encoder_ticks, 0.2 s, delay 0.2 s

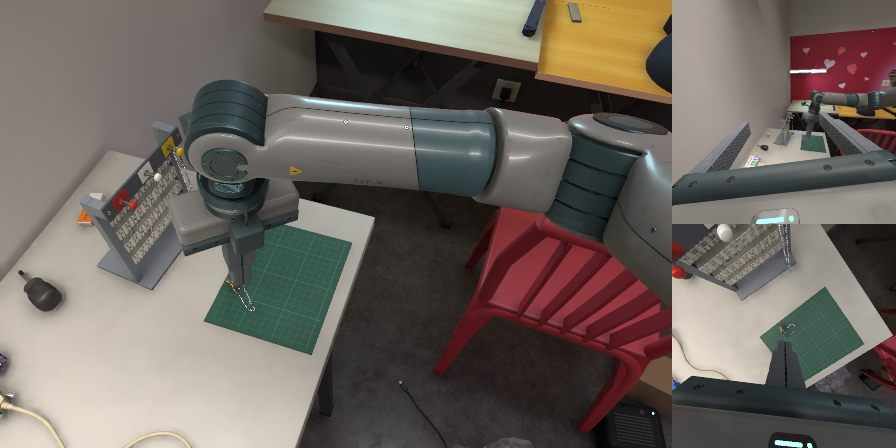R joints 43 54 -42 95 -118 90 -116, 620 -436 80, 13 3 -99, -59 -80 -10, 1. L joints 29 18 -7 122 -100 68 -17, 593 47 392, 37 -93 -7, -92 -37 12, 128. Torso joints 755. Camera 357 -200 640, 27 -52 -81, -89 -46 0
2534,2659,1565,3124,708,3074,731,1,2381,2254,1970,3440,910,2826,1860,128,755

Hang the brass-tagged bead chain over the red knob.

2532,2667,1631,3194,671,3087,964,0,2381,2255,1970,3440,910,2826,1860,128,755
